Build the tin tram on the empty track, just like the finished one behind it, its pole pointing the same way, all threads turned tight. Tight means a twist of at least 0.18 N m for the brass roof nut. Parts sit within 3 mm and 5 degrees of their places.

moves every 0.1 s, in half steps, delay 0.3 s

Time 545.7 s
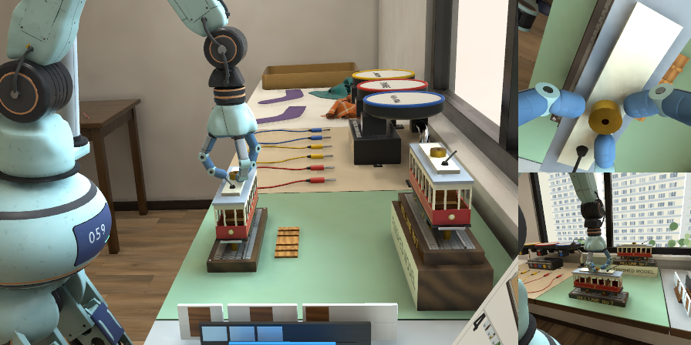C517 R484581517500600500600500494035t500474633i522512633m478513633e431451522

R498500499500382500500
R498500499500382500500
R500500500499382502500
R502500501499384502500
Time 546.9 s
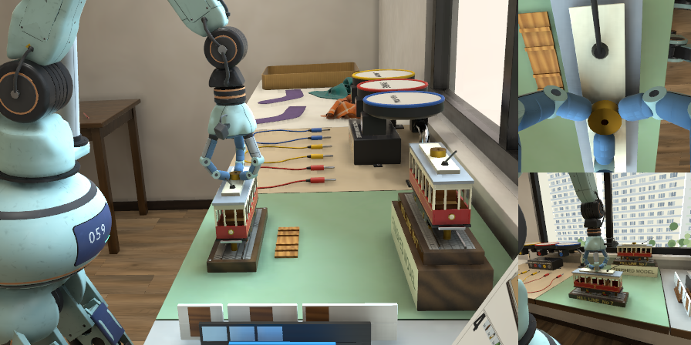C517 R484581517500600500422500563025t500480633i518511633m482510633e431451522

R500500500500526500500t500503497i494496495m506496495
R500500500500558500500t500504497i493496495m507496495
R500500500500588500500
R501500498500608500500
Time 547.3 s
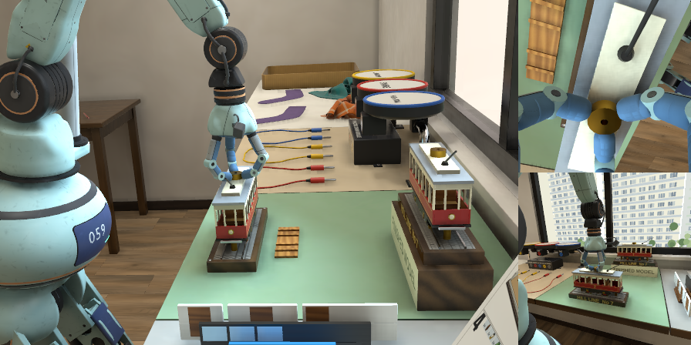C517 R484581518500600500406500534022t500480632i517509633m484509633e431451522

R501498498500616500500
R500498500500618500500t500503499m506496496
R500500500500620500500
R501500498500620500500
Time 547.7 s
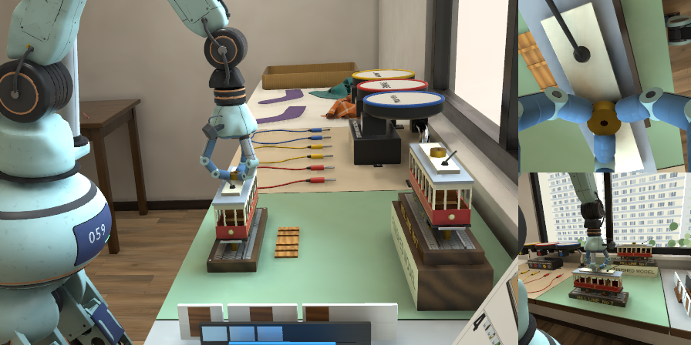C517 R484582518500600500449500586021t500481631i516509632m484509632e431451522

R500498500500620500500
R500498500500618500500
R500500500501620498500
R498500499501620498500
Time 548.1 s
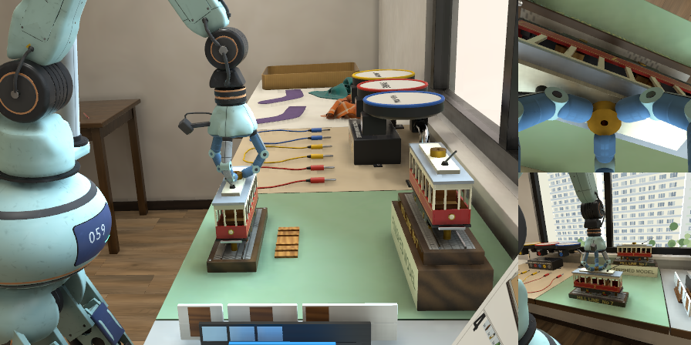C517 R484582518500600500534500594021t500481632i516509632m484509632e431451522

R498498499500618500500
R500500500500618500500
R500500500500618500500m505495496
R498498499500620500500
